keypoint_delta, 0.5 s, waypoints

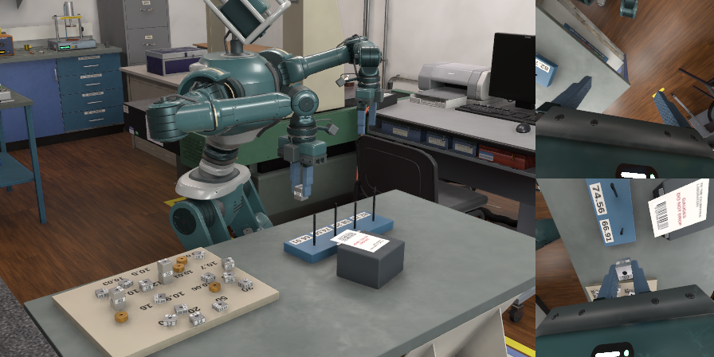R 71 495 1382, -1 100 0, 70 1 -71, 23. L 297 469 1877, 0 100 0, 41 0 91, 110. Base. Camera 678, 0 32 95, 100 1 0

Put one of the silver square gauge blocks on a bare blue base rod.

R536500529506499497495499503 L500500500 B500500500
